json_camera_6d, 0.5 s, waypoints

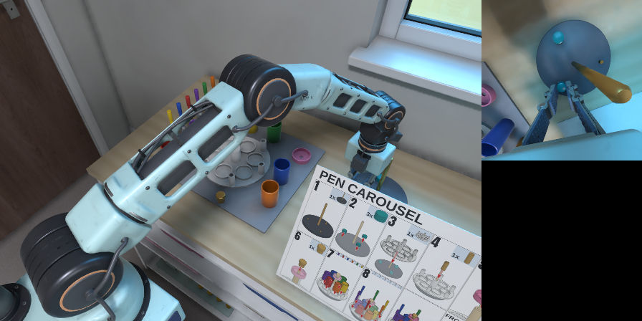R 316 82 950, 5 67 74, 72 50 -49, 20. Base. Camera 822, -4 -67 -74
{"arm": {"position": [0.316, 0.082, 0.950], "rotation": [0.696, -0.555, 0.456, 0.717, 0.495, -0.491], "gripper": 0.020}, "base": [0.000, 0.000, 0.000]}

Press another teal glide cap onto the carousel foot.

{"arm": {"position": [0.316, 0.078, 0.946], "rotation": [0.696, -0.554, 0.457, 0.717, 0.495, -0.491], "gripper": 0.035}, "base": [0.000, 0.001, 0.000]}
